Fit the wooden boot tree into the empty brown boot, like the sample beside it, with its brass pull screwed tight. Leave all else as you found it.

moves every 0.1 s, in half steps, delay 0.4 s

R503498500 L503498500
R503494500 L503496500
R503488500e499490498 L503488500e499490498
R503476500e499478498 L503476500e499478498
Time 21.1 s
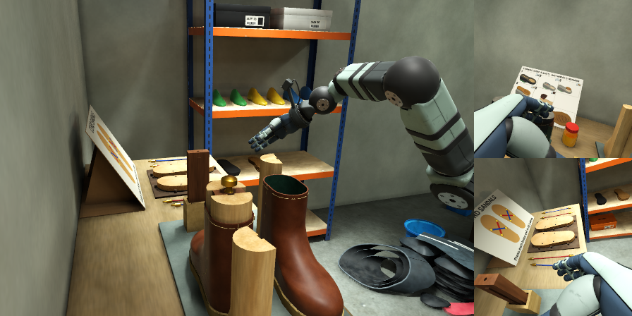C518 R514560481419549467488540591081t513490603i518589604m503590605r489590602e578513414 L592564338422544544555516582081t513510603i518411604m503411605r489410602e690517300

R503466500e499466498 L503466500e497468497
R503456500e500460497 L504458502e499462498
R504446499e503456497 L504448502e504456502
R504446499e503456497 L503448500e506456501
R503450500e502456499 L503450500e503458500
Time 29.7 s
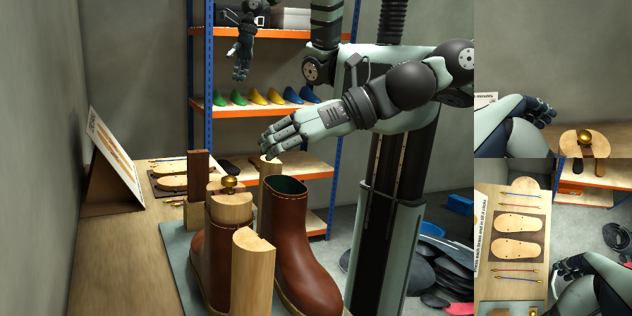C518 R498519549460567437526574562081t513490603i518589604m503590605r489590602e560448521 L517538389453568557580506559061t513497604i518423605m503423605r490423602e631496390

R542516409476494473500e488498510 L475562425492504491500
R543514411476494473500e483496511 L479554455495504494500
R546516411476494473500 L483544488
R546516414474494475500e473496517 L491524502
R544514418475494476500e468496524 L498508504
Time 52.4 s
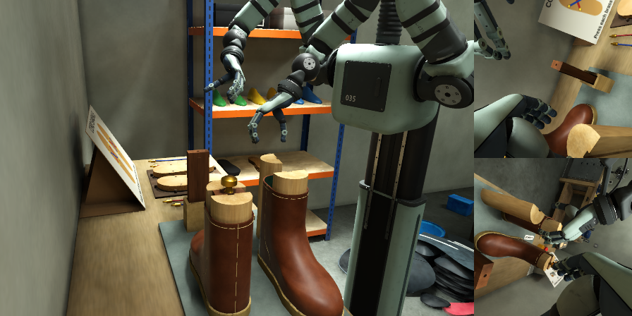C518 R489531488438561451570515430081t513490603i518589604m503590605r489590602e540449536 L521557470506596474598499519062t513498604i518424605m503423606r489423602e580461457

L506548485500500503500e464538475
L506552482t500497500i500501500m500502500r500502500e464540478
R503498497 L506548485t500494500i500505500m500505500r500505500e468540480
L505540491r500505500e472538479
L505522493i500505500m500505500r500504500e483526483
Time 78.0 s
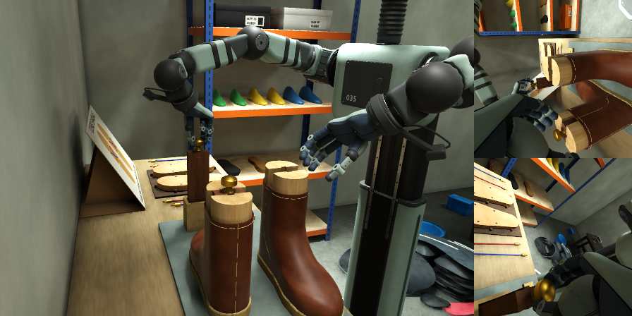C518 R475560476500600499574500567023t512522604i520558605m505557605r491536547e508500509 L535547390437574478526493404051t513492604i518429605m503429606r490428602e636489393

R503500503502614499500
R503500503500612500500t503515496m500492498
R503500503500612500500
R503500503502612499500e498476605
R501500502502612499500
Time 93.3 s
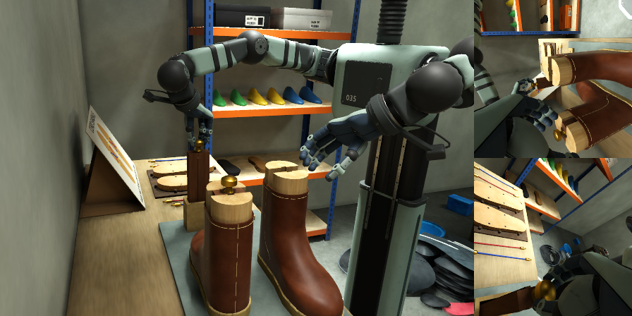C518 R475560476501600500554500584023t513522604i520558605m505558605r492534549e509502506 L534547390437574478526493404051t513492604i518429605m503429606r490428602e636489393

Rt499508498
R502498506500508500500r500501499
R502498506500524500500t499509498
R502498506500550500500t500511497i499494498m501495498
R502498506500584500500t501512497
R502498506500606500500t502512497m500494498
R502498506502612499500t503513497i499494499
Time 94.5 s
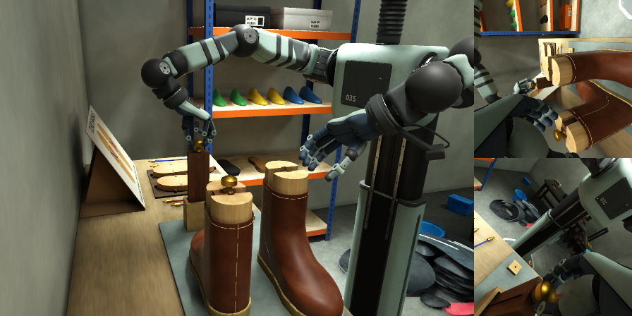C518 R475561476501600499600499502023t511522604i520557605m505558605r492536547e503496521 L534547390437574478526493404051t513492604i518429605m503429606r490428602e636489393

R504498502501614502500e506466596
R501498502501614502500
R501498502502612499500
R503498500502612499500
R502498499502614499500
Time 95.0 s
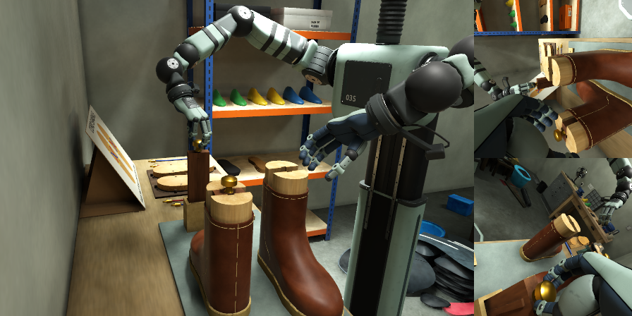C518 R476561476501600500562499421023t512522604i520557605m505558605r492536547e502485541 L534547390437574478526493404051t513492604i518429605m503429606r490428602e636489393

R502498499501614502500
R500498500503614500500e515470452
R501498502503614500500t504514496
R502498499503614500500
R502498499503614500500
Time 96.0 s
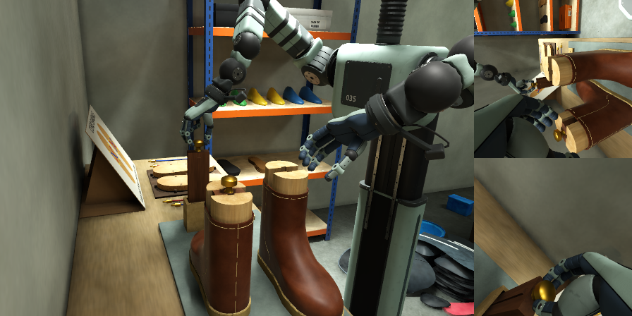C518 R475561477502600499400501493023t513522604i520557605m505557605r492536547e514470529 L534547390437574478526493404051t513492604i518429605m503429606r490428602e635489393

R502498499502594499500t501507498i499496499m500497499e553556400
R503498495500556500500t501500500i500500501m500499500
R501498502500524500500t501500500i500501500m500501500
R501498507500508500500t501500500
Rt501500500i500501500m500501500
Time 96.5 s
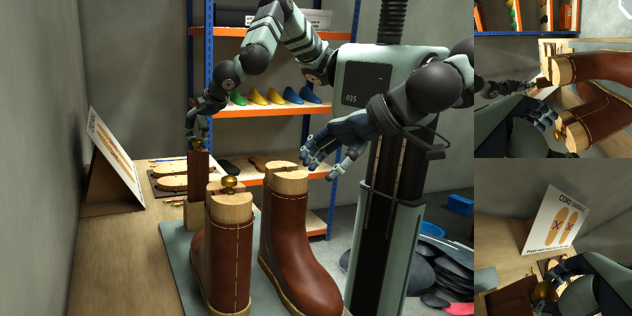C518 R475561476501600500440501580023t513522604i520557605m505557605r492536547e527480500 L535547390437574478526493404051t513492604i518429605m503429606r490428602e635489393

Rt500499500i500502500m500501500
Rt500495500i500505500m500505500
Rr500499504
Rm500503500
R500502503r500499504
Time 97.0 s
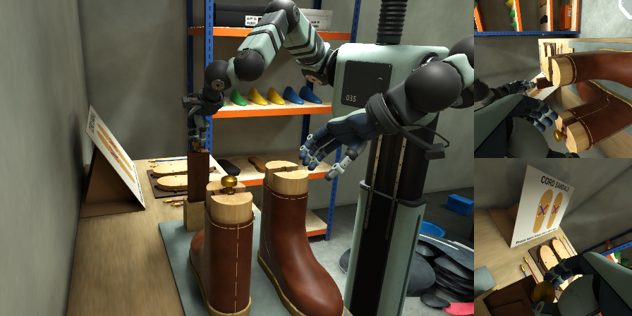C518 R475560476501600499450501586027t513520604i520559605m505559605r492536547e528483497 L534547391437574478526493404051t513492604i518429605m503429606r490428602e635489393

Rr500499504
Rr500499504
hold
Rt499500500r500500502
R501498504500496500500
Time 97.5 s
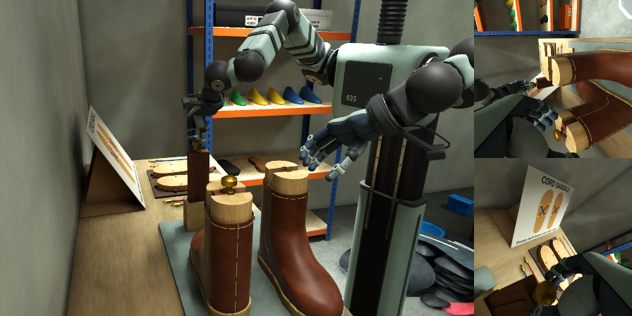C518 R475561476501600500449501586036t513515604i520564605m505563605r492535552e528483496 L534547390437574478526493404051t513492604i518429605m503429606r490428602e635489393

R501498504498476501500
R501500504498452501500
R502498506497422500500
R501498504497400500500
R503498503496388501500
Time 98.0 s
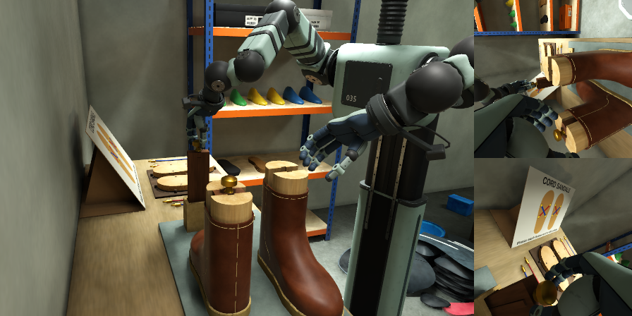C518 R475561476501600500443501582036t512515604i520564605m505563605r492534555e527481498 L534547390437574478526493404051t513492604i518429605m503429606r490428602e635489393

R504498502496386501500
R501498502497386500500
R500500503497388500500
R500500503496388501500
R498498504496388501500
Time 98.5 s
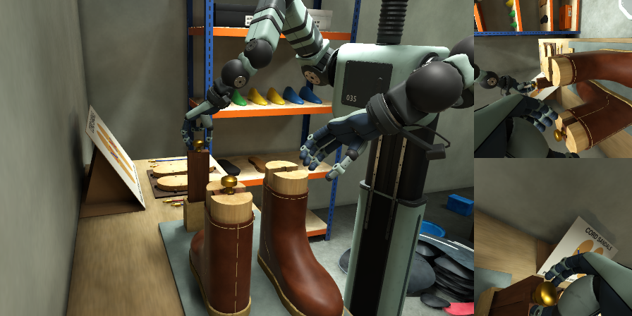C518 R475561476501600500402501519036t512515604i520564605m505563605r492534555e526468512 L535547390437574478526493404051t513492604i518429605m503429606r490428602e635489393

R498498504496386501500
R498498504497386500500
R498500504498386501500
R497500503498386501500
R498500504497386500500
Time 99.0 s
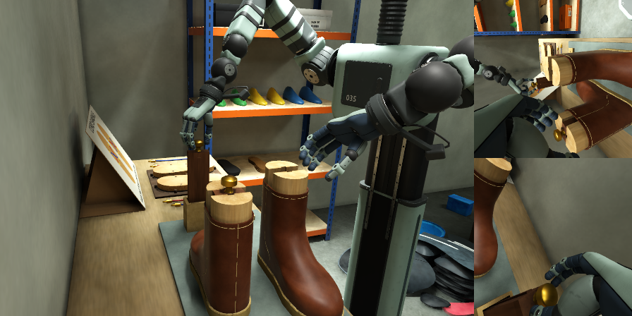C518 R476561476501600499441500419036t512515604i520564605m505563605r492534555e515466543 L534547390437574478526493404051t513492604i518429605m503429606r490428602e635489392

R500500503497386500500
R501500504498386501500
R503500503498386501500
R503500503497386500500
R503500503497388500500
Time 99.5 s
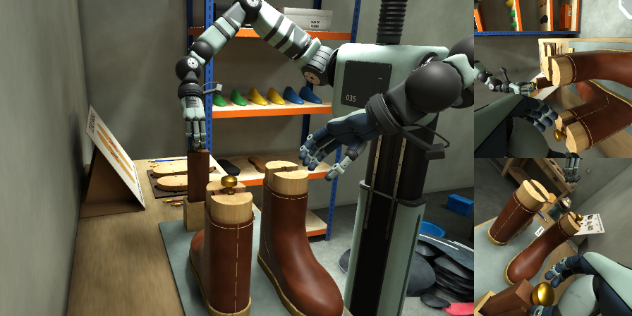C518 R475561476501600499540499408036t512515604i520564605m505563605r492534555e505478542 L534547390437574478526493404051t513492604i518429605m503429606r490428602e635489392

R502500506498388501500
R502500506501388502500t500502500i500498500m500499500e513574415
R504498505501388502500t500505500i500495500m500495500e525548417
R507496502498388501500i500495500e533520424
R507496502498386501500t500505500i500495500m500495500e537502434
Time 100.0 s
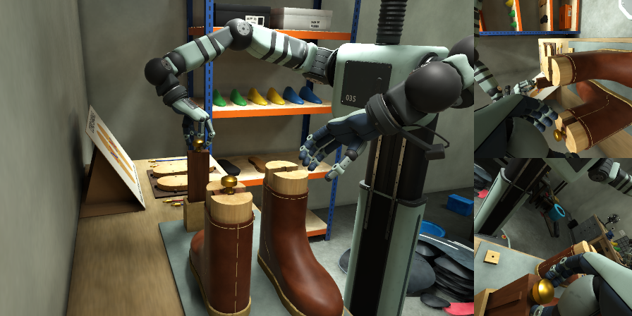C518 R475561476501600498597499477036t512515604i520564605m505563605r492534555e501494529 L534547390437574478526493404051t513492604i518429605m503429606r490428602e635489393

R503496503498394501500t500501500i500499500m501500500e535492445
R501498504500434500500t501511498i499494499m500496499r500500499
R502498506500476500500t502523493i498488497m500490496r500500497
R502500506500496500500t503529488i498484495m499486494
Rt502524490i498486495m499488495
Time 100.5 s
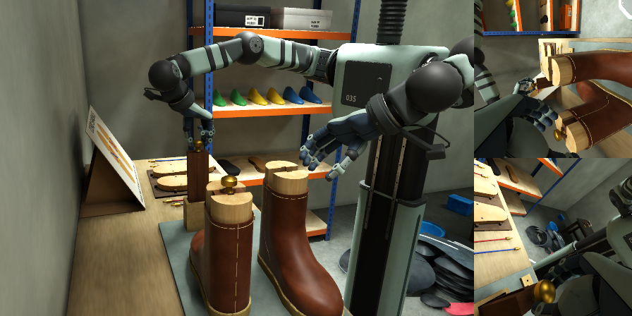C518 R475561476501600499563500578027t512520605i520559606m505558605r492534555e509502508 L535547390437574478526493404051t513492604i518429605m503429606r490428602e636489393

Rt502522492i498486496m500488496r500500498
R503498503500506500500t501519494i499488497m500490497r500500498
R503498503500520500500t501517495i499489498m500492498r500500498
R501500504500540500500t501514496i499491498m500493498r500500498
R501500504500574500500t501511497i499493498m500495498r500500498
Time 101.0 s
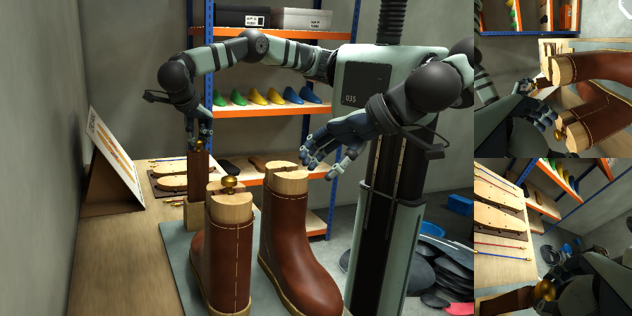C518 R475561476501600499553500585022t513523604i520558605m505557604r492534552e510501506 L534547390437574478526493404051t513492604i518429605m503429606r490428602e635489393

R501500507500600500500t502508499i499495499m500496499r500501498
R502500506502612499500t502505499i499496499m500497499
R502500506502614499500
R503500503503614500500r500501500
R503498503502612499500t503508499
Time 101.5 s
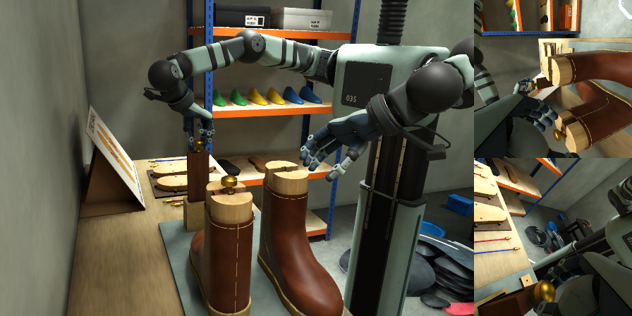C518 R475561475501600499582500557023t511522604i521557605m505557605r492534549e508502509 L535547390437574478526493404051t513492604i518429605m503429606r490428602e636489393

R503498503502612499500t503511498i499494499m500495499
R503498503500612500500t503513497i499493498m500494498r500500499
R501498502500612500500t503512497i499494498m500495498
R501500502502614499500t503510498
R503500500502614499500t503509498i499495499m500496499e509482578
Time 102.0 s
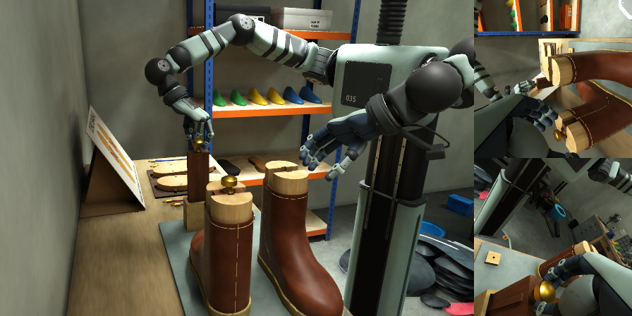C518 R475561476501600500586499449024t512521604i520557606m505557605r492536548e502488534 L534547390437574478526493404051t513492604i518429605m503429606r490428602e636489393

R503498500503614500500t503510498i499494499
R501498502503614500500t503511498m500495499
R500500500501614502500
R502500499501612502500t502509498m500496499
R502500499503612500500t502508498i499495499
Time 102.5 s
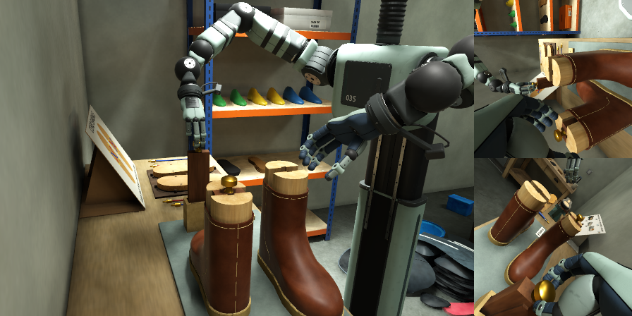C518 R475561476502600500500500400023t512521604i520557605m506557605r492536547e504480556 L534547391437574478526493404051t513492604i518429605m503429606r490428602e635489393

R502500499502614499500t502506499i499496499m500497499e521472395
R502500499503614500500t502505499m500498499r500500501
R502500499503614500500i499497499
R502500499503614500500r500500502
R503502500503616500500t502508498e540526369
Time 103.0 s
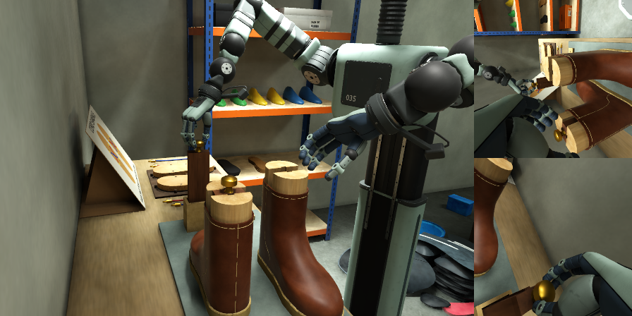C518 R475561476502600499414501448024t512521605i521557606m506557605r492536547e509472545 L534547390437574478526493404051t513492604i518429605m503429606r490428602e635489393

R503502503504616499500t502509498i499495499m499497499e559530367
R503502503504616499500t502511498m499496499r500500499e568542372
R502500499502604499500t502507498i499496499m500497499e557558389
R503500497500568500500t501501500i500499500m501499500r500500499
R502500499500532500500t500499500i500501500m501501500r500500501
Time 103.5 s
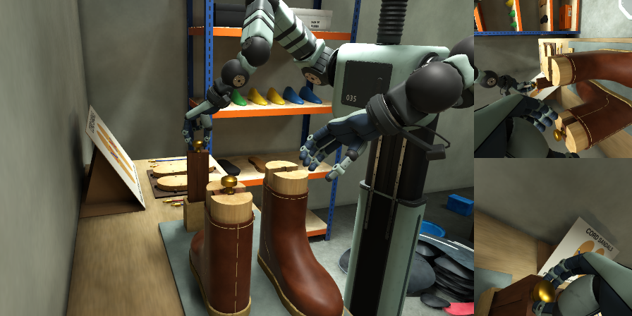C518 R475561477501600500412501548024t512521604i520557605m505557605r492536549e520474512 L534547390437574478526493404051t513492604i518429605m503429606r490428602e635489393

Rt500499500
R501500504500502500500i500501500m500501500
Rt501499500i500502500m500502500
Rt501496500i500504500m500504500
Rt501495500i500505500m500505500r500499502
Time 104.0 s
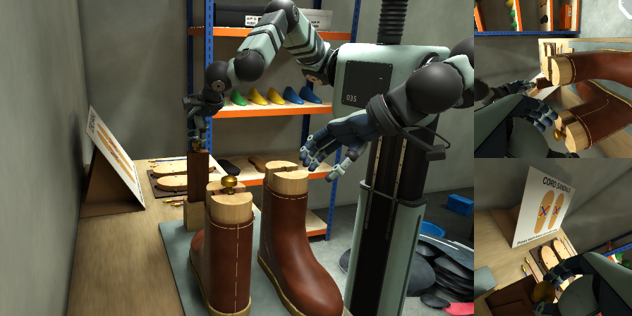C518 R475561476501600499449501586027t512519605i520558605m506558605r492536549e527483497 L534547390437574478526493404051t513492604i518429605m503429606r490428602e635489393

Rt500497500r500499504
Rr500499504
Rr500499504
hold
R501498504500498500500
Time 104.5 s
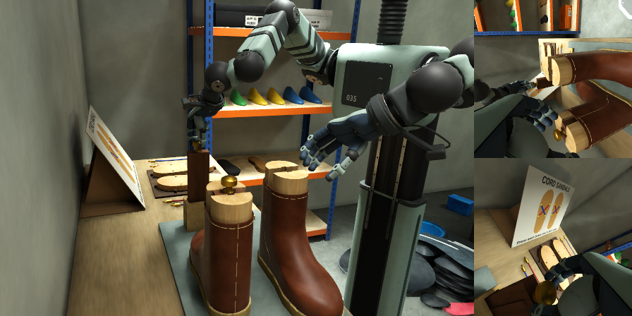C518 R475561476501600500449501586036t513515605i520563606m506563605r492535551e528483496 L534547390437574478526493404051t513492604i518429605m503429606r490428602e635489393

R501498504500496500500
R501500504500490500500
R501500504498472501500
R501500504497446500500
R502498506497416500500e498436558
R504498505497396500500
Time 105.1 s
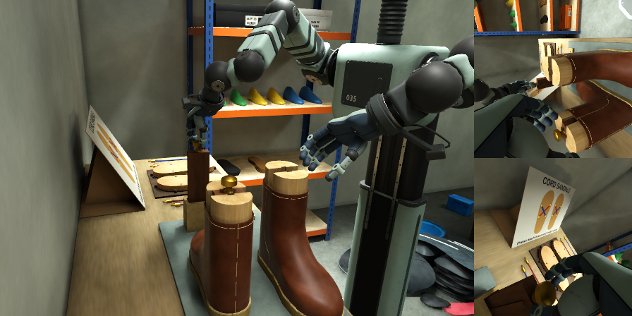C518 R475561476501600500447501585037t513515605i520564606m506564605r492534555e527482497 L534547390437574478526493404051t513492604i518429605m503429606r490428602e635489393

R504498502497388500500
R501498502496386501500
R500500503496386501500
R500500503496388501500
R500498503497388500500
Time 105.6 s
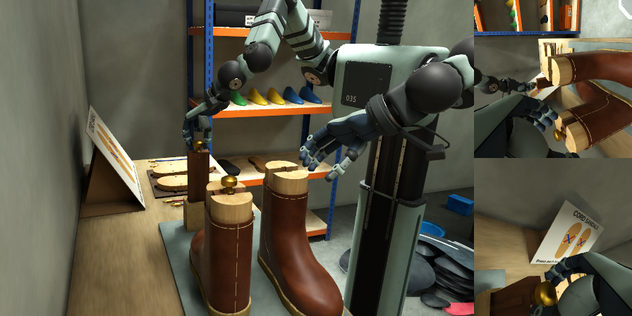C518 R475561476501600500406501533037t513515605i520564606m506564605r492534555e526467513 L535547390437574478526493404051t513492604i518429605m503429606r490428602e635489393

R498498504497388500500
R498498504496386501500
R498498504496386501500
R498500504497386500500
R498500504498386501500
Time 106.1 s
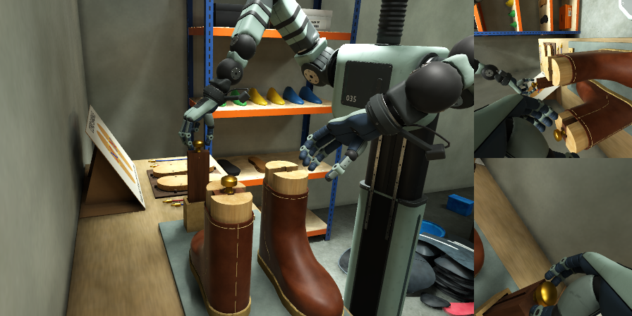C518 R476561476501600500423501436037t513515605i520564606m506564605r492534555e517464540 L534547390437574478526493404051t513492604i518429605m503429606r490428602e635489393

R498500504498386501500
R500500503497386500500
R500500503497386500500
R501500504498386501500
R504500505498386501500
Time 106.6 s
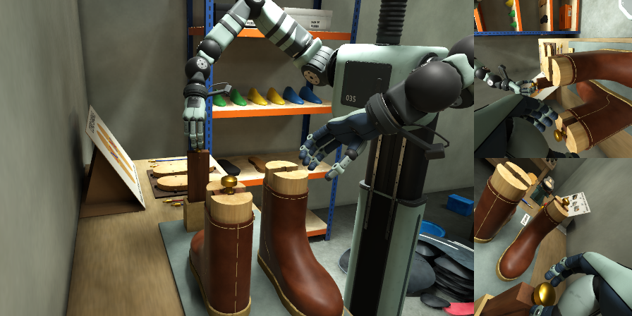C518 R475561476501600499515499401037t513515605i520564606m506564605r492534555e507475544 L534547390437574478526493404051t513492604i518429605m503429606r490428602e635489393

R504500505498388501500
R503500503500388500500e499586423
R503500503500388500500t500503500i500496500m499498500
R505498503500388500500t500505500i500494500m499495500e528542418
R505498503498388501500t500505500i500494500e536510427
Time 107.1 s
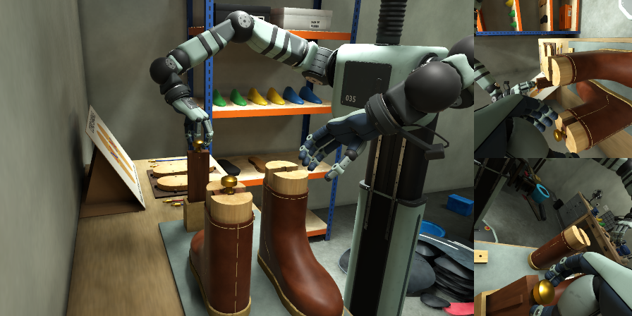C518 R475561476501600499593499464037t513515605i520564606m506564605r492534555e501496528 L534547390437574478526493404051t513492604i518429605m503429606r490428602e636489393

R505496503498386501500t500505500i500495500m500496500e539490437
R504496505498404501500t500502500i499497500m500499500
R502496506500446500500t501513497i499493498m500494498r500500499
Rt502524492i498488496m500489496r500500497
Rt502524491
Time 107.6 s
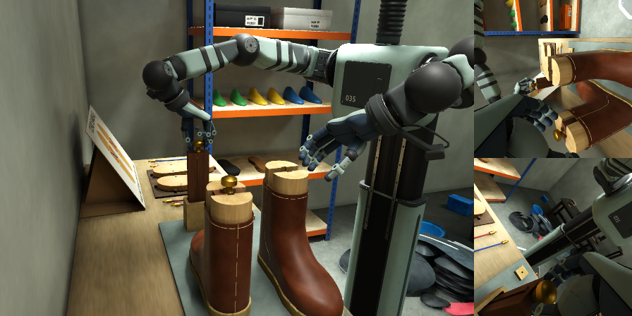C518 R475561476501600499579500561027t513519605i520558606m505559605r492534555e507503509 L534547390437574478526493404051t513492604i518429605m503429606r490428602e636489393

Rt501522493i498488497m500490497
Rt501519494i499489497m500491497r500500498
Rt501516495i499490497m500492497r500500498
R505498503t501513496i499492498m500494498r500500498
Rt500510498i499494499m500496499r500500498
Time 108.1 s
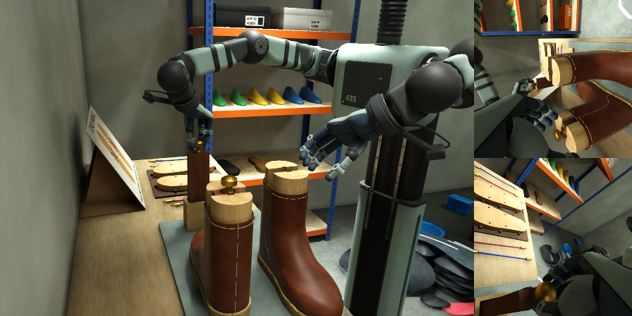C518 R475561476502600499553500585022t513523604i520556605m505558605r492534553e509502506 L534547390437574478526493404051t513492604i518429605m503429606r490428602e635489393

Rt500508498i499496499r500500498
Rt500507498m500497499r500501498
Rt500507499i499496499
Rt501508498
R504500505500512500500t501511498i499495499m500496499r500501499
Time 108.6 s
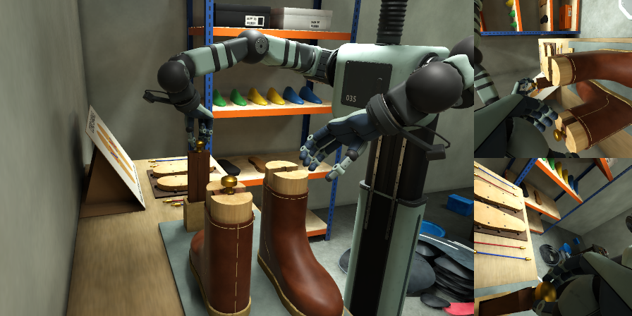C518 R475561476501600499554500584023t513521604i520556606m505558605r492534549e510502506 L534547390437574478526493404051t513492604i518429605m503429606r490428602e636489393

R504500505500530500500
R502500506500560500500
R502500506501592502500t501509498r500501499
R502500506503610500500m500496499
R501500504502612499500t501508498i499496499
R503498503502612499500t502507498m500497499
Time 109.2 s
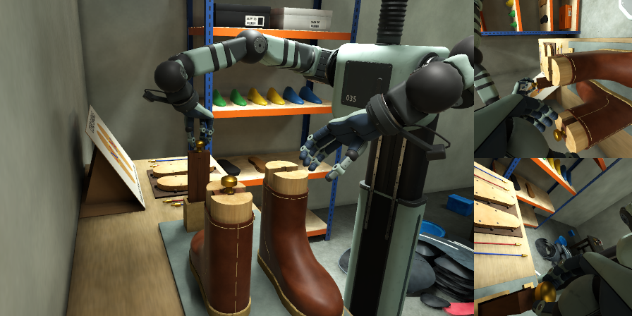C518 R476561476501600499571500570023t512521605i520556606m505558605r492536547e508502509 L535547390437574478526493404051t513492604i518429605m503429606r490428602e636489393

R503498503500614500500r500500501
R503498503500612500500t502508498m500496499
R503498503502612499500t502511498i499494499m500495499
R501498502502612499500t503514497i499493498m500493498
R501498502500614500500e506470593
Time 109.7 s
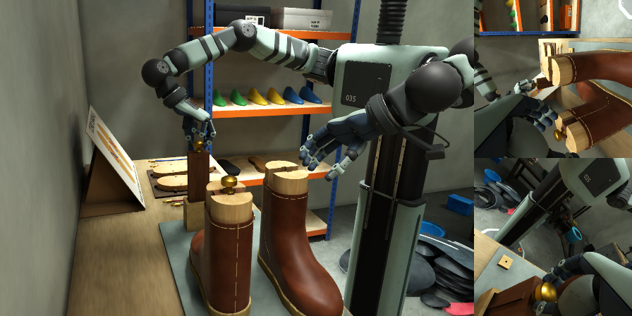C518 R476561476501600500597499475024t512521604i520556606m505558605r492536547e502492527 L534547390437574478526493404051t513492604i518429605m503429606r490428602e636489393

R501498502501614502500t502512497m499494498r500500499
R501498502503612500500t502510497i499495498m499495498
R502498499502612499500t502509498i499495499
R502498499500614500500m500496499e514478511
R502498499503614500500t502513497i499494499m500495499
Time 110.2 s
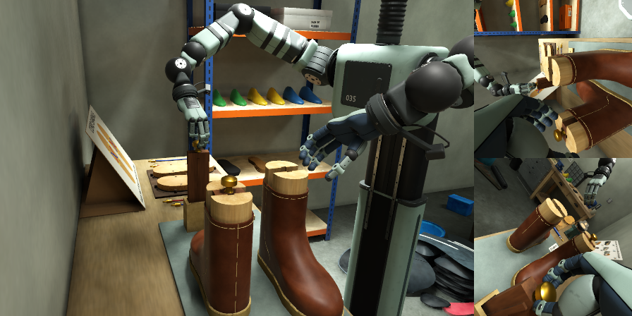C518 R476561476501600500528499404023t512522604i520556605m505558605r492536547e503481552 L534547390437574478526493404051t513492604i518429605m503429606r490428602e635489393

R501500502503614500500
R500500500503614500500t502512497
R502500499503614500500t502510498
R502500499503614500500i500495499m500495499e527494369
R503500500503614500500t502509498m500496499
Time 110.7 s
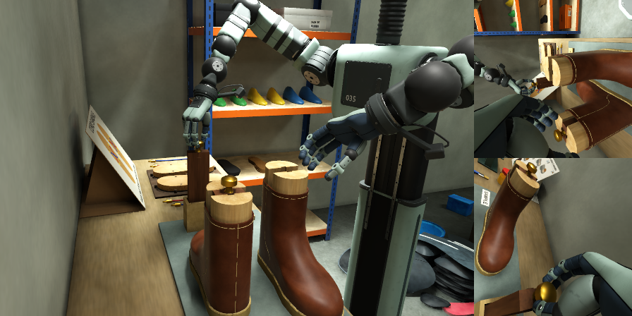C518 R476561476502600500432501426023t512522604i520556606m505558605r492536547e508474551 L534547391437574478526493404051t513492604i518429605m503429606r490428602e635489393

R501500502503614500500t502508498i499496499
R503502503503616497500t502507499i499497499m500497499e546532372
R503502503503616497500t502506499r500499501e562538370
R504500502504612499500t501505499i500498499m500498499e562556377
R504500499503582500500t500502500i500499500m500499500
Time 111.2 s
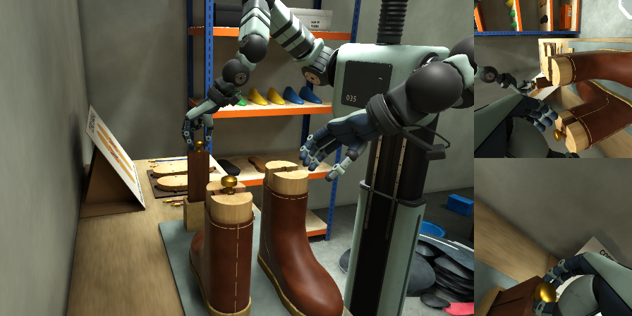C518 R475561476501600499402501520023t512521604i521556606m505558605r492536547e516472521 L534547390437574478526493404051t513492604i518429605m503429606r490428602e635489393

R504500499498546501500t500499500i500501500m500499500r500501499e522538454
R501500504497518500500m500499500r500501499
Rt500499500i500502500m500500499
R501500504500500500500t500499500i500502500m500501500
Rt500498500i500503500m500503500
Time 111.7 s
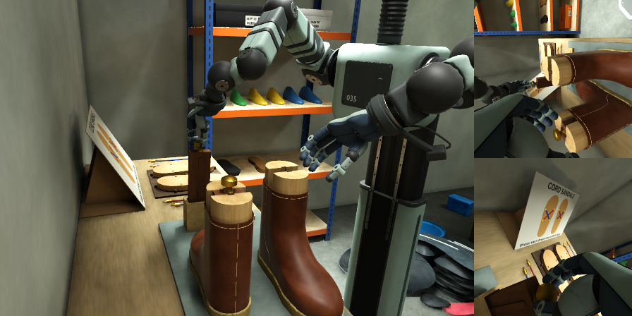C518 R476561476501600499447501585025t512521605i520556605m505559605r492536547e527482497 L535548390437574478526493404051t513492604i518429605m503429606r490428602e635489393

Rt500495500i500506500m500506500r500499502
Ri500506500m500504500r500498505
Rr500498506
Ri499501500r500499505
Rt501500500r500499504
